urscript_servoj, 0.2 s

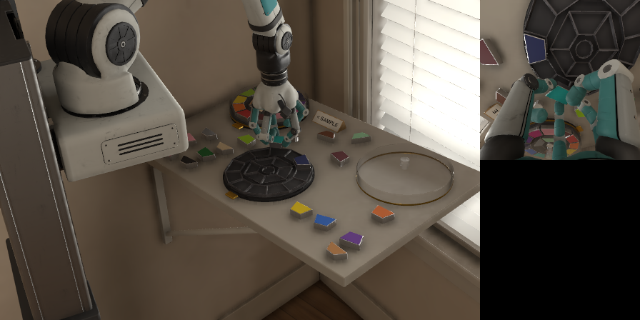R joints -33 56 103 1 22 -83, 476 276 53, -1 0 -100, -44 90 0, 32, tips 0 -23 146, 26 -9 108, 15 20 147, -15 19 146, -25 -9 108. Torso joints 874. Base. Camera -103 -1139 956, 27 80 -53, 93 -37 -8
servoj([-0.5812, 0.9724, 1.7943, 0.0156, 0.3760, -1.4546])
rq_move(204)
set_thumb([0.000, -0.023, 0.146])
set_index([0.026, -0.009, 0.108])
set_middle([0.015, 0.020, 0.147])
set_ring([-0.015, 0.019, 0.146])
set_little([-0.025, -0.009, 0.108])
set_torso([0.874])
set_base([0.000, 0.000, 0.0000])

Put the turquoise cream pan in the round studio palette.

servoj([-0.5794, 0.9783, 1.7911, -0.0001, 0.3735, -1.4442])
rq_move(227)
set_thumb([0.000, -0.016, 0.142])
set_index([0.026, -0.009, 0.109])
set_middle([0.009, 0.012, 0.143])
set_ring([-0.011, 0.016, 0.144])
set_little([-0.026, -0.008, 0.109])
set_base([0.000, 0.000, -0.0001])
